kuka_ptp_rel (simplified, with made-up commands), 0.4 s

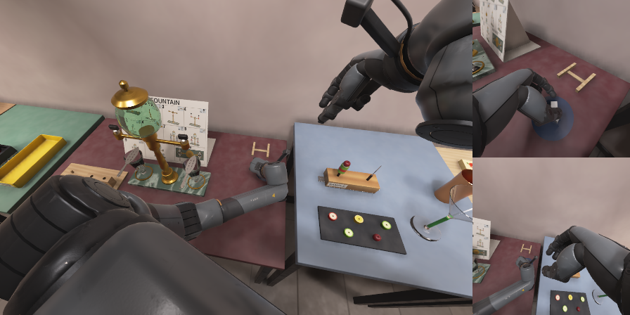R joints 85 55 -51 135 73 -87 99, 442 48 524, -4 31 -95, 100 9 -1, 24, tips 17 26 124, 25 67 125, 6 67 125, -13 41 67. L joints 17 10 -33 67 -25 -74 144, 615 201 32, 52 -11 -85, -3 -99 12, 14, tips 21 -26 123, 25 -68 125, 6 -44 75, -13 -40 67. Torso joints 707. Camera 111 39 736, 54 33 -78, 53 -85 0

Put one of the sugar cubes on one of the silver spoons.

R: PTP_REL {A1 0.00, A2 0.07, A3 0.08, A4 0.05, A5 0.08, A6 -0.01, A7 -0.01}
R: GRIP(24.2)
L: PTP_REL {A1 0.05, A2 0.02, A3 -0.11, A4 -0.13, A5 -0.16, A6 0.15, A7 0.12}
L: GRIP(7.0)
L: SET_thumb({thumb_x -0.1, thumb_y -1.9, thumb_z -0.1})
L: SET_index({index_x 0.3, index_y 5.8, index_z 0.1})
